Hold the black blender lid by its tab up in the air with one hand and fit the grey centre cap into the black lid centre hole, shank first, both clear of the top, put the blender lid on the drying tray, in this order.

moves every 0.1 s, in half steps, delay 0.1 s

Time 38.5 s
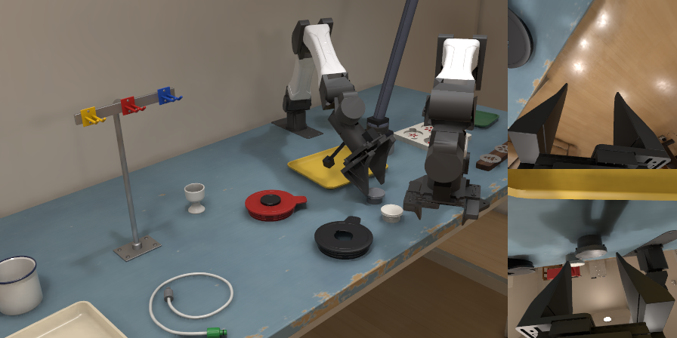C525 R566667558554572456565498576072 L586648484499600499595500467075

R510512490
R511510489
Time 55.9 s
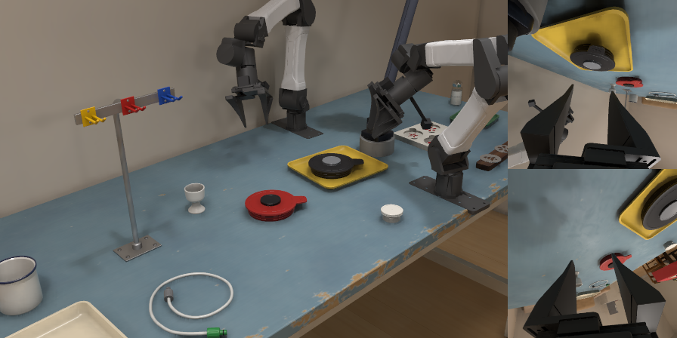C525 R495647620510588454597481484060 L574645604422562505502511401058

hold
hold
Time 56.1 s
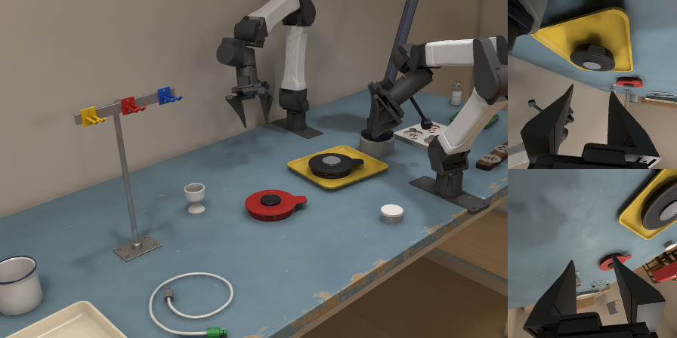C525 R495647620510588454597481484060 L574645604422562505502511401058

done
